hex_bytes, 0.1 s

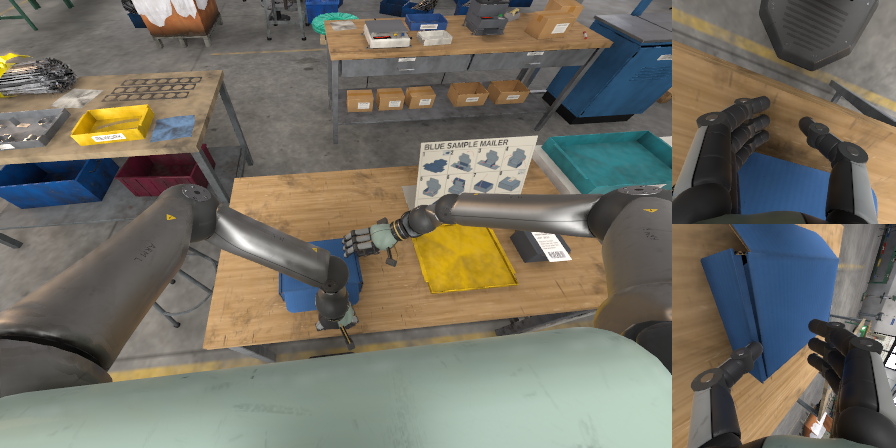R 57 685 360, -75 65 -6, -65 -75 -10, 53, tips 0 -35 144, 23 36 147, 0 36 147, -23 36 147. L 1 779 167, 5 100 2, -93 5 -37, 33, tips 0 27 145, 23 -24 146, 0 -24 147, -23 -24 147. Base. Head -6 56. Camera 1584, 0 83 56, 100 0 0

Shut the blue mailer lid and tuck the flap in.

7FB8067E17177E681A7528008008008008008008008008008008008007E67FB805800800800BBF800800800800800800800800800800800800800800800800800
